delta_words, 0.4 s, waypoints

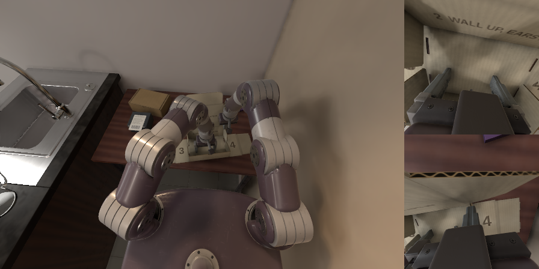R 133 749 544, -2 98 19, 99 0 13, 0. L 19 827 437, 0 100 0, 99 0 13, 93. Base. Head 3 57. Camera 1622, 0 84 55, 100 0 0

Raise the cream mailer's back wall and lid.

R right 3 down 21 near 27 tipnear 6 tipright 1 L left 1 down 10 near 1 tipaway 0 open 1 B500500500
